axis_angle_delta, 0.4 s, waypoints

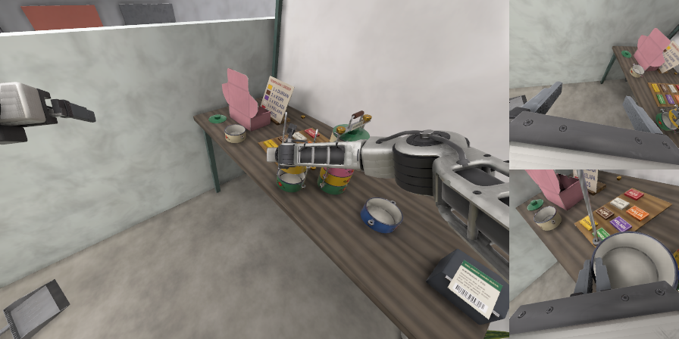R 697 -155 148, 78 -7 -62, -10 -100 0, 8. L 474 333 434, 81 14 -57, 17 -99 0, 110. Base. Head -5 42. Camera 124 -7 601, 74 -6 -67, -9 -100 0

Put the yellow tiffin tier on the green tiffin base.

right position: -0.1 0.0 -4.7; rotation: -0.90 -0.23 -0.37 0.2; gripper: 0.0
left position: 0.0 0.0 0.0
base: 0.0 0.0 0.0
